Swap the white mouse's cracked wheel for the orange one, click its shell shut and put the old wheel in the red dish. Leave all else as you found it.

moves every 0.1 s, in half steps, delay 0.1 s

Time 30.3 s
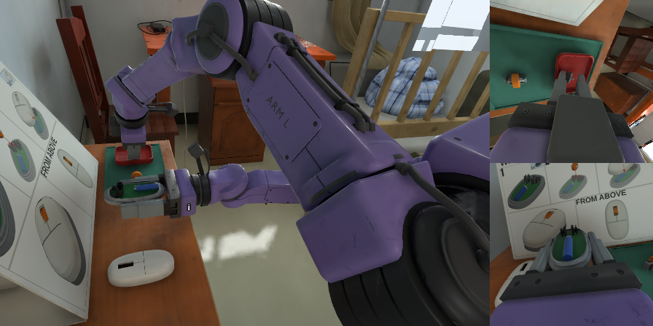C533 R456601360405500467467500595061e592596385 L446610415485591539471458586022e505520340

hold
hold
L502478495e511484499
L505460488499500498500
L510456472488500495500
L518472454474500489500
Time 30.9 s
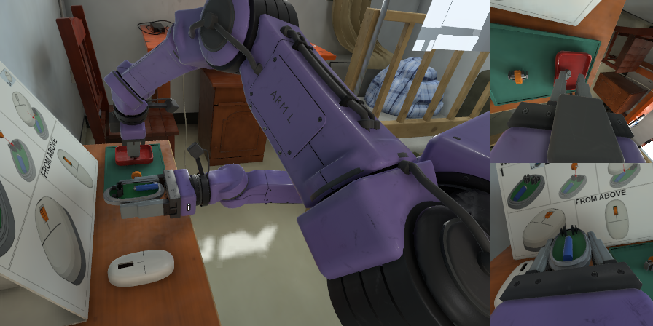C533 R456601360405500467467500595061e592596385 L446607414485591539471458586022e506518340

L523490438461500487500
L524498430458500484500
L527500427458500484500
L525500428460500485500
L521500441468498487500
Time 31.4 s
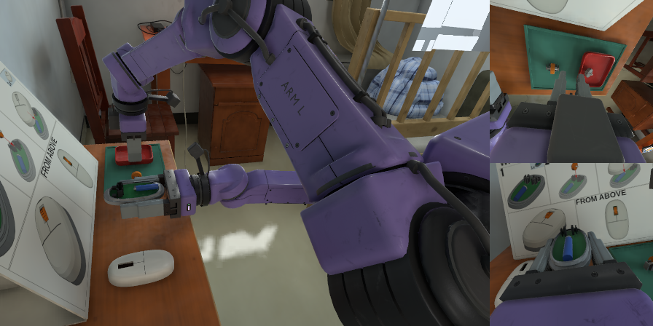C533 R456601360405500467467500595061e592596385 L451604401495599513468486594022e509515340

L515500460476500490500
L508500480
hold
L500500496497500499500
hold
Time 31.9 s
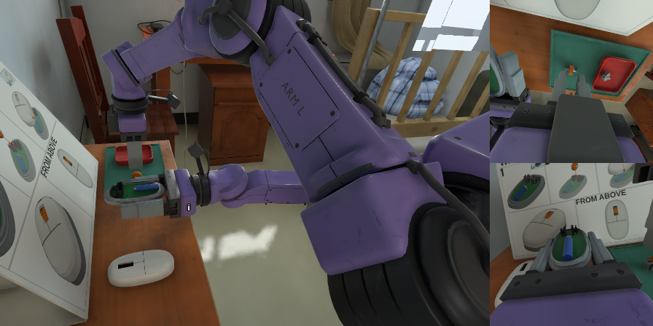C533 R456601360405500467467500595061e592596385 L453604394500600500468500595022e509515340

hold
L502514499
L502528499
L502540499
L500540500
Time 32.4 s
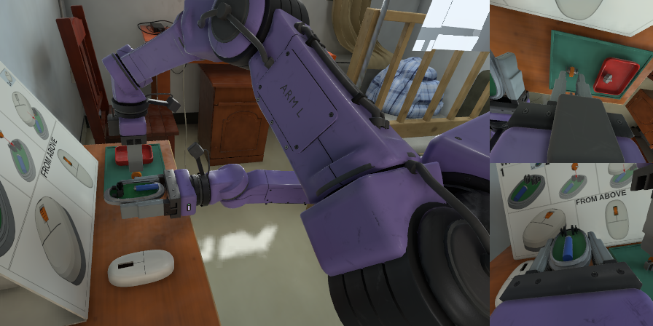C533 R456601360405500467467500595061e592596385 L453607394500600500468500595022e508516341

L500526500
hold
hold
L500500500500502500500
L500500500500502500484
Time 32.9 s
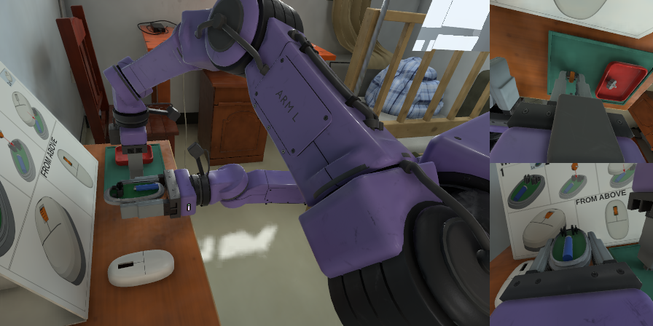C533 R456601360405500467467500595061e592596385 L453611394500600500468500595022e507519342

L500500500
hold
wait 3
L500494500
L500486500
L500470500
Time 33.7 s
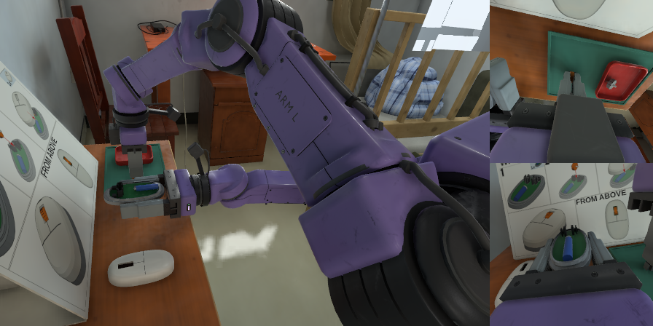C533 R456601360405500467467500595061e592596385 L453611394500600500468500595007e507519342

L500456500
L500438500
L501422497
L502404483
L505396463e529434469
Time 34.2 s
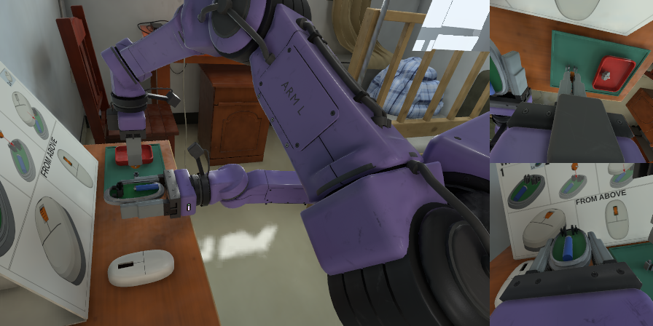C533 R456601360405500467467500595061e592596385 L453601394500600500468500595007e509514340

L508410430e537422460
L511436401
L511466381500498500500
L512486374
L512500382
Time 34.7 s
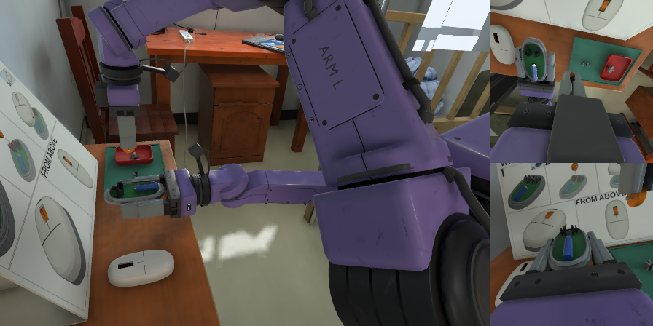C533 R456601360405500467467500595061e592596385 L455584379499600500468499595007e516498331

L512510399
L507520433
L504526461
L501522486
hold
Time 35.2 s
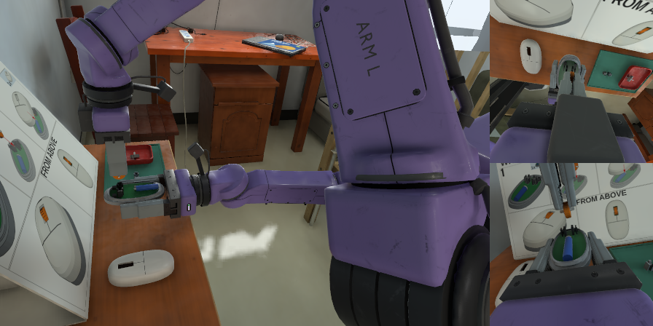C533 R456601359405500467467500595061e592596385 L457586360500600501468499595007e520490323

hold
hold
L500502500
L500504500
L500508500
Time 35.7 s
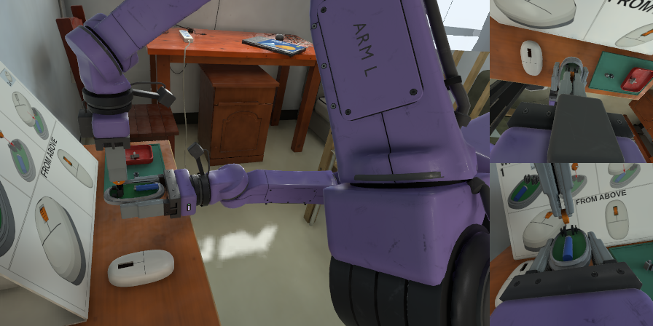C533 R456601360405500467467500595061e592596385 L457588359500600500468500595007e519490323

L500508500
L500510500
L501508502
hold
hold
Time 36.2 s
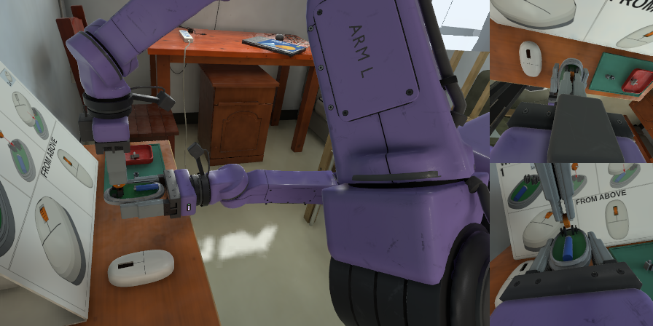C533 R456601360405500467467500595061e592596385 L457590360500600500468500595007e519491324

hold
L499502498
L499504498
L499508498
L502510499
L502510499
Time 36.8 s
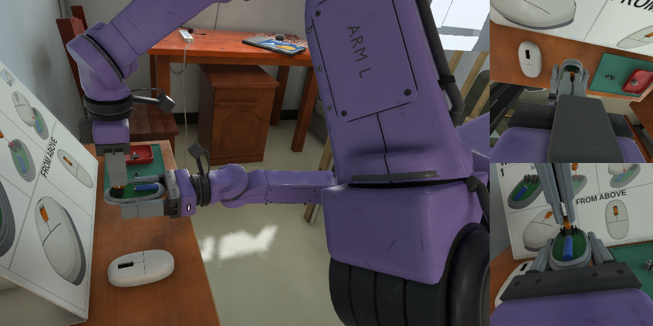C533 R456601360405500467467500595061e592596385 L456591359500600500468500595007e518491324

L501508502
hold
L500502500500500500511
hold
hold
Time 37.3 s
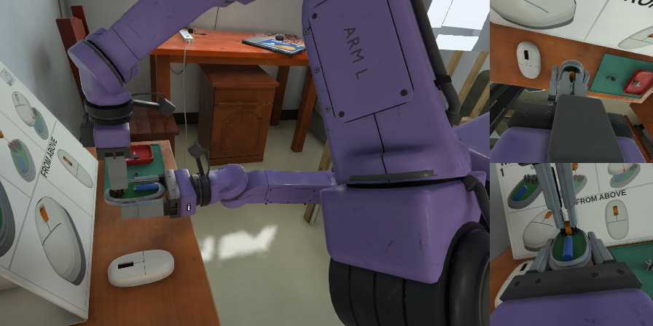C533 R456601360405500467467500595061e592596385 L457593360500600500468500595018e518492324

hold
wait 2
L502478499
L505460493500500500521
L522456465
L544470433500500500528
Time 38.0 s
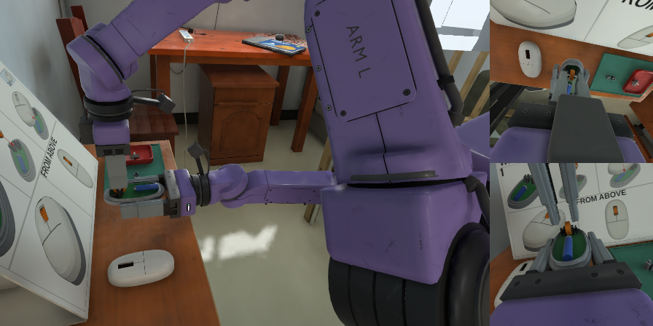C533 R456601360405500467467500595061e592596385 L457590359500600500468500595033e519490323

L561488406
L567500396500500500517e559460453
L564522400
L557544411
L538574439
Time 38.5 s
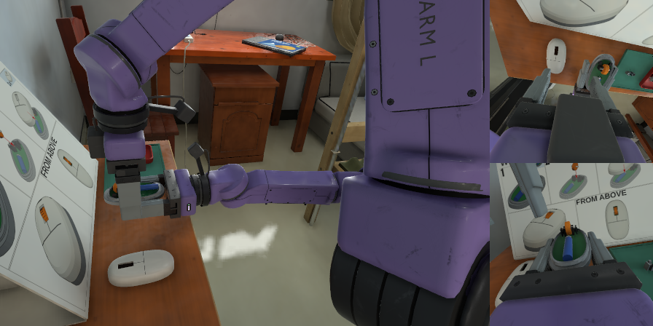C533 R456601359405500467467500595061e592596385 L468587342499600501468499595078e530482314

L519592467
L506588490
L502568499497500499500
L500538500
hold
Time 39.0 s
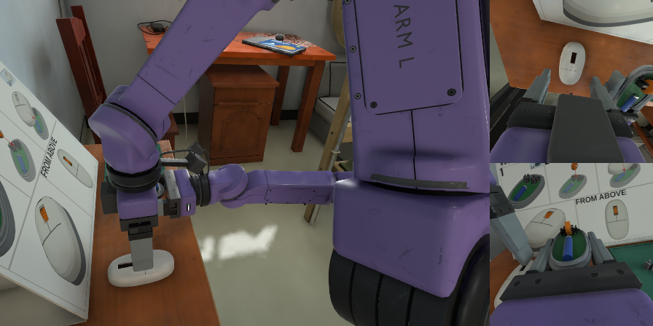C533 R456601360405500467467500595061e592596385 L473604334500600500468500595078e524484315

hold
hold
hold
L500518500
L500538500
L500554500
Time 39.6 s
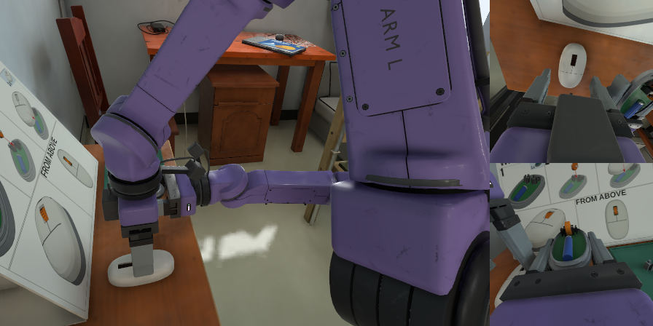C533 R456601360405500467467500595061e592596385 L473606334500600500468500595078e522485317

L500552500
L500534500
L500516500
hold
L500500500500500500460
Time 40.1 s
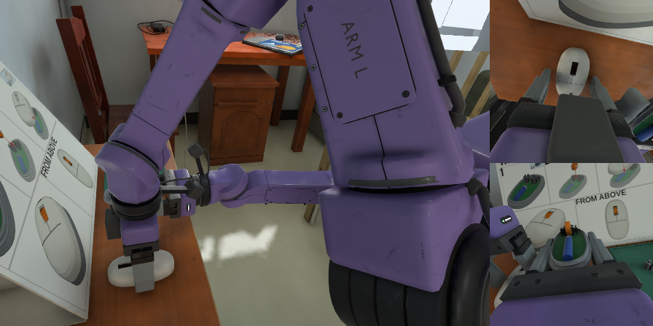C533 R456601360405500467467500595061e592596385 L473615334500600499468500595078e515489319

L500500500500498500460
L500500500500498500460
L502500499500500500490
L502500499500500500490
L502500499500500500490
L500500500
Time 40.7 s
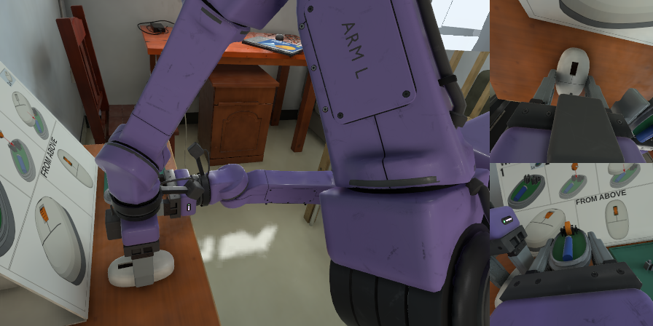C533 R456601360405500467467500595061e592596385 L473615334500600500467500594057e515489319

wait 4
L500478500
L500452500
L500416500
L501392502
L497378511
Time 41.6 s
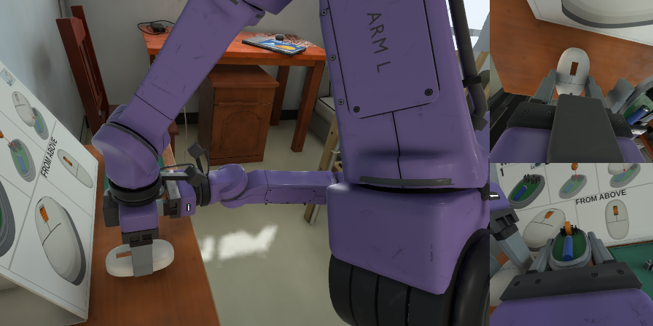C533 R456601360405500467467500595061e592596385 L473606334500600500467500594057e520486317

L490382528
L478414561
L467452595
L459486615
L458500617502502499500
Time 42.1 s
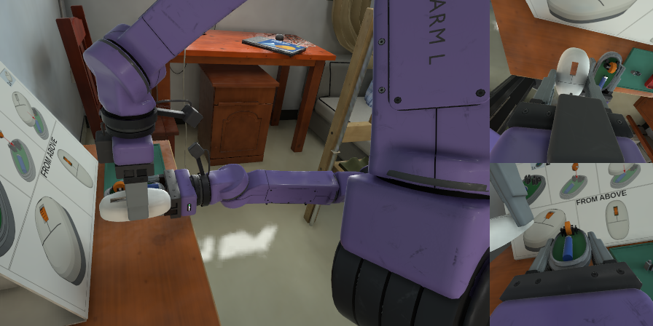C533 R456601359405500467467500595061e592596385 L469587345500600499467501594057e531482314

L467504595503502501500
L478502569
L489502538
Le499510512
hold
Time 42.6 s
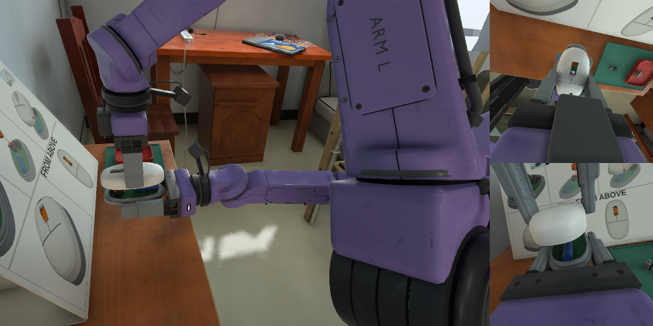C533 R456601360405500467467500595061e592596385 L463587361500600500468500595057e524488323

hold
hold
L500512500
L500524500
L500532500
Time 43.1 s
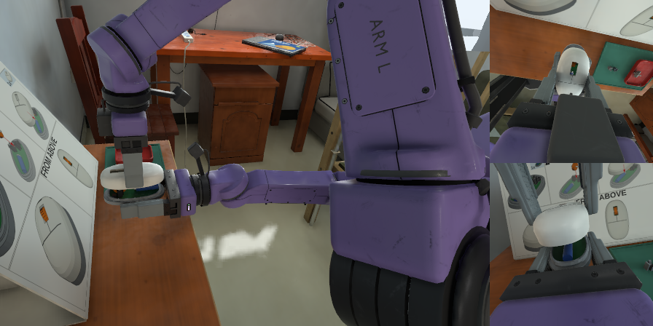C533 R456601360405500467467500595061e592596385 L463588362500600500468500595057e524489324

L500528500
L500524500
L502522499
L500520500
L500518500
